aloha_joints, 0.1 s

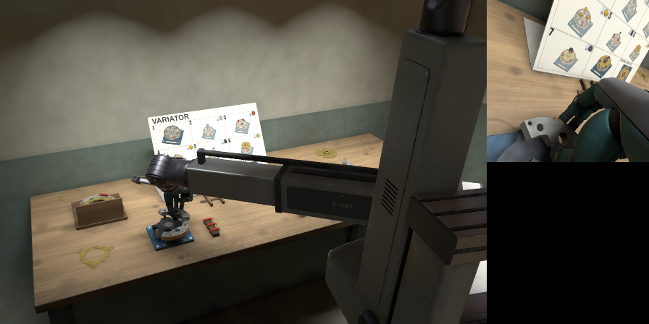R joints -56 85 219 -37 -82 88, 542 540 913, 0 0 -100, 88 -47 0, 27, tips 15 25 122, 24 67 123, 6 67 123, -8 29 65, -17 31 56. Torso joints 677. Base. Camera -611 586 1674, 87 -19 -46, -21 -98 2
[-0.977, 1.482, 0.219, -0.643, -1.438, 1.543, 0.29, 0.015, 0.025, 0.122, 0.024, 0.067, 0.123, 0.006, 0.067, 0.123, -0.008, 0.029, 0.065, -0.017, 0.031, 0.056, 0.677, 0.000, 0.000, 0.000]

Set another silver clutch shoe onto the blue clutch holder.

[-0.978, 1.476, 0.219, -0.643, -1.435, 1.546, 0.13, 0.017, 0.053, 0.112, 0.022, 0.055, 0.120, 0.006, 0.053, 0.118, -0.008, 0.029, 0.063, -0.016, 0.031, 0.057, 0.677, 0.000, 0.000, 0.000]
